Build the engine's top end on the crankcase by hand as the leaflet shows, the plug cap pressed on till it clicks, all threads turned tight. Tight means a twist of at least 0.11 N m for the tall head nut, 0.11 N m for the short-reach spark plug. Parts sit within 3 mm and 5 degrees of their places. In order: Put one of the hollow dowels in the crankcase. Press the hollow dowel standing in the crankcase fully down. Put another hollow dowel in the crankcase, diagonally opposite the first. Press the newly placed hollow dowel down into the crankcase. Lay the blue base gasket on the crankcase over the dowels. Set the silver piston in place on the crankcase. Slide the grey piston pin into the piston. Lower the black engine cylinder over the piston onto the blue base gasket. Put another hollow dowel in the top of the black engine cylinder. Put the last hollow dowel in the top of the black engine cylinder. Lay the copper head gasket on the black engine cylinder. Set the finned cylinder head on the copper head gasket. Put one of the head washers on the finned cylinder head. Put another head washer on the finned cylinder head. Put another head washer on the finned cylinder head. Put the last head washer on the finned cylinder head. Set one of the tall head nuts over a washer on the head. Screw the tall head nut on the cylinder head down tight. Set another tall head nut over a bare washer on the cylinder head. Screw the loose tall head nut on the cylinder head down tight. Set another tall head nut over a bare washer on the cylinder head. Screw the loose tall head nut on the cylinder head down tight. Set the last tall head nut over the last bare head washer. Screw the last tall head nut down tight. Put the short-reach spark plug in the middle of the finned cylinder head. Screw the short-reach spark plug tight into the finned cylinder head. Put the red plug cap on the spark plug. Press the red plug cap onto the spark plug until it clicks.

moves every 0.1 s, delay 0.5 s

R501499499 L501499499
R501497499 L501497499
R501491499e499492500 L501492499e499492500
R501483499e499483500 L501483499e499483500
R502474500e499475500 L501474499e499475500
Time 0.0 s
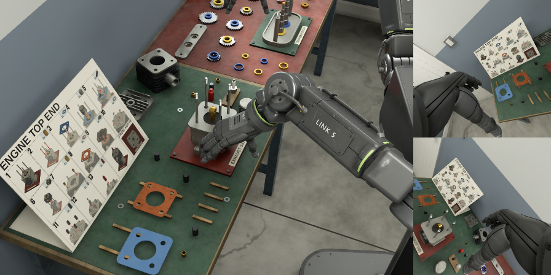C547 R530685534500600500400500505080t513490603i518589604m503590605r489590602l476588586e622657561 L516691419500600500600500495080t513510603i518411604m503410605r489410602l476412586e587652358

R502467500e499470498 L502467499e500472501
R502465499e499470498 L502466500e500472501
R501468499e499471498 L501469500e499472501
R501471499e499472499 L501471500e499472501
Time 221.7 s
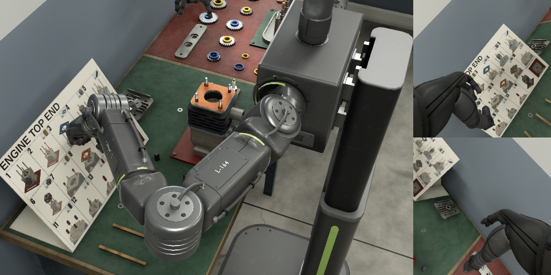C547 R495718580500600499401500511077t512494604i519582606m505586605r492534555l482533550e590675601 L439718447500600500579500439018t514482590i514439591m505463562r492466555l482467550e492674365

R468531479500476501500t500504501i500506499m500497500
R468532479500476501500t500499500i500508498m501500500
R468531479500476501500t500499499i500502498m500501500
R468531479500477501500
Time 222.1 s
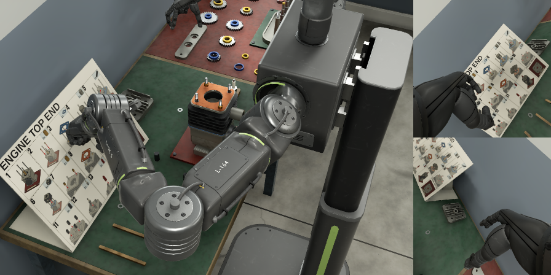C547 R487726575500600499400500492071t512496605i520579607m505583605r492534555l482533550e580672602 L439718447500600500579500439018t514482590i514439591m505463562r492466555l482467550e492674365

R468531479500477501500t501510501i500497501m500495500r500500499l500500499
R468532479500477501500t500499500i500502500m501500500r500499500l501500500
R468531479500476501500i500499500m500501500r500500501
R468531479500476501500t500495499i500499499r500500501l500500501
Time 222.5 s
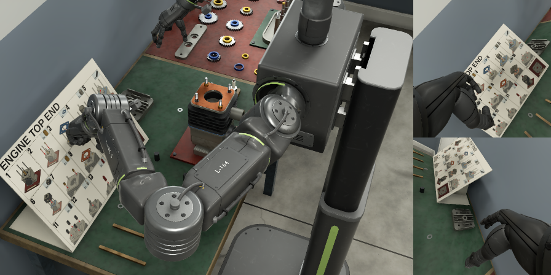C547 R477736568501600499406500466072t512498605i520584606m505581605r492534555l482533550e566672601 L439718447500600500579500439018t514482590i514439591m505463562r492466555l482467550e492674365

R469531479500476501500i501501499
R469531479500477501500i501503498
R469531479500477501500i501503498
R470531479500478501500i500503498
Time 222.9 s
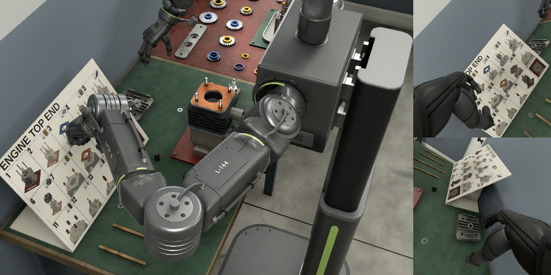C547 R466746562501600500418500443068t513501605i520584606m505580605r492534555l482533549e550677598 L439718447500600500579500439018t514482590i514439591m505463562r492466555l482467550e492674365

R474530481500480501500i500503498
R483528487500486501500i500503498e470523467
R491524492500492501500i500504498
R497515497i500504498
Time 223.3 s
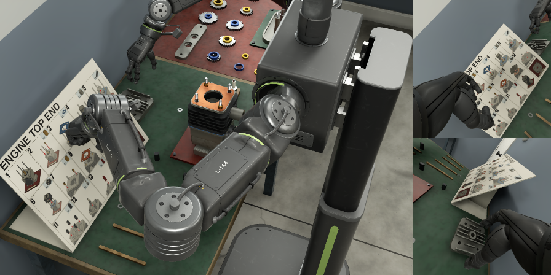C547 R455757555501600500436500423072t513496605i520579607m505582605r492534556l482533550e535688591 L439718447500600500579500439018t514482590i514439591m505463562r492466555l482467550e492674365

R500507499i500504498
Ri501503498
Ri501503498
Ri500503498
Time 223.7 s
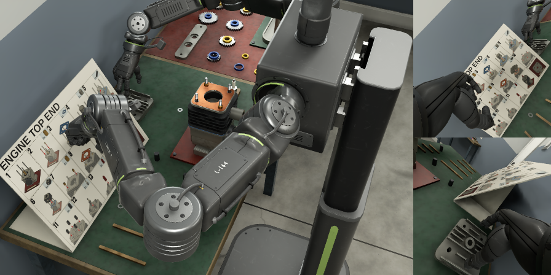C547 R446766550501600500454500411071t513496604i520579607m505582605r492534556l482533550e523698579 L439718447500600500579500439018t514482590i514439591m505463562r492466555l482467550e492674365

Ri500504498
Ri500504498
Ri500504498
R502499502i500504498
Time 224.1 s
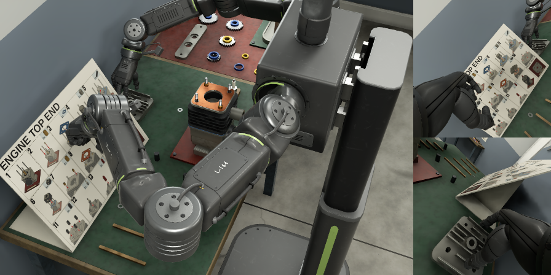C547 R445771548500600500458500409071t513496604i520579607m505582605r492534556l482533550e521700576 L439718447500600501579500439018t514482590i514439591m505463562r492466555l482467550e492674365

Ri501503498
Ri501503498
Ri501503498
Ri500504498
Ri500504498
Ri500504498
Ri500504498
Ri500503498
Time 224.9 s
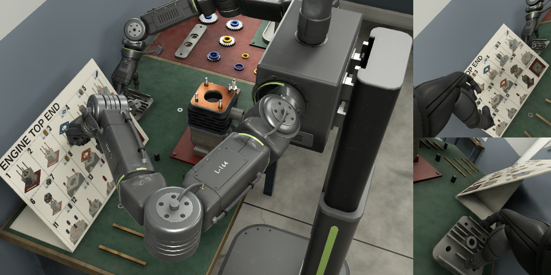C547 R445771549500600500458500409071t513496604i520579607m505582605r492534556l482533550e521700576 L439718447500600501579500439018t514482590i514439591m505463562r492466555l482467550e492674365

Ri500503498
Ri501503498
Ri501504498
R501502500i501504498
R502506499i500504498
R502509499i500504498
R502510499i500504498
R501508499i500503498
Ri500503498
Ri500503498
Ri501504498
Ri501504498
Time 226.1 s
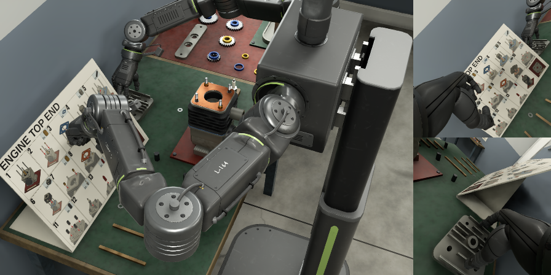C547 R445772548500600500458500409071t513496604i520579607m505582605r492534556l482533550e521701576 L439718447500600501579500439018t514482590i514439591m505463562r492466555l482467550e492674365

Ri500504498
R502500500i500503498
R502501500i500503498
R501503500i500503498
